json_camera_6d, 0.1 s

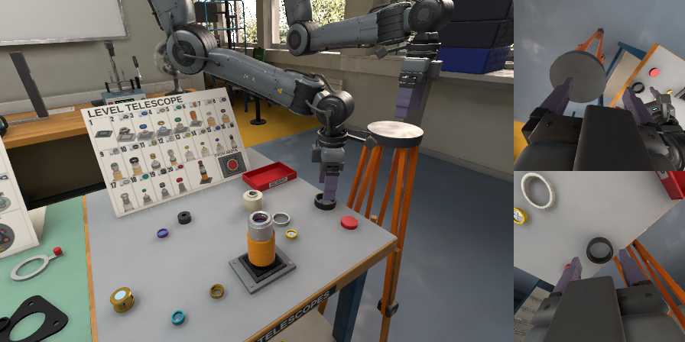R 184 41 683, 3 88 48, 8 -48 87, 72. L 391 -163 667, 4 88 48, -68 38 -63, 94. Base. Camera 1272, -4 -88 -48
{"right": {"position": [0.184, 0.041, 0.683], "rotation": [-0.996, -0.010, 0.090, 0.083, -0.480, 0.873], "gripper": 0.072}, "left": {"position": [0.391, -0.163, 0.667], "rotation": [0.736, 0.299, -0.607, -0.675, 0.379, -0.632], "gripper": 0.094}, "base": [0.000, 0.000, 0.000]}

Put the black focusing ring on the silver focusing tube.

{"right": {"position": [0.185, 0.047, 0.687], "rotation": [-0.997, 0.005, 0.079, 0.067, -0.482, 0.873], "gripper": 0.072}, "left": {"position": [0.391, -0.163, 0.667], "rotation": [0.736, 0.299, -0.607, -0.676, 0.378, -0.633], "gripper": 0.094}, "base": [0.000, 0.000, 0.000]}
